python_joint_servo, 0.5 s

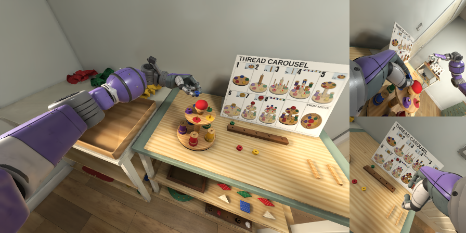R joints 102 72 -43 105 -102 83 -161, 534 -345 232, 0 0 -100, 99 17 0, 12, tips 17 28 106, 18 66 108, 6 43 74, -10 40 66. L joints 100 37 -62 59 147 -73 -3, 582 81 200, -59 -78 -21, -79 61 -1, 7, tips 15 -30 124, 16 -61 125, 7 -45 64, -11 -42 57. Torso joints 332. Base. Head 20 43. Camera 191 28 437, 69 24 -68, 33 -94 0
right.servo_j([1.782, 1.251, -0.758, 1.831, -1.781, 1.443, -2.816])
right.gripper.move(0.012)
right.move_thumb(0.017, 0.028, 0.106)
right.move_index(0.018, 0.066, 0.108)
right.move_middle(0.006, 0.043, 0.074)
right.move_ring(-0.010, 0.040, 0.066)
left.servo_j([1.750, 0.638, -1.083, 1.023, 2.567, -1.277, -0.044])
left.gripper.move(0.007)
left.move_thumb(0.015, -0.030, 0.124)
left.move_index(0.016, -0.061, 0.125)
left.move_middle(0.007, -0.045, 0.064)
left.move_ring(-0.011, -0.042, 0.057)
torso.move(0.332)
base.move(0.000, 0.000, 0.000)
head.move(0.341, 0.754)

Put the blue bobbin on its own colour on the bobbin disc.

right.move_thumb(0.017, 0.027, 0.106)
right.move_index(0.017, 0.066, 0.108)
left.servo_j([1.583, 0.540, -0.899, 0.933, 2.566, -1.357, -0.021])
left.gripper.move(0.000)
left.move_thumb(0.016, -0.037, 0.123)
left.move_index(0.017, -0.054, 0.123)
left.move_ring(-0.011, -0.043, 0.057)
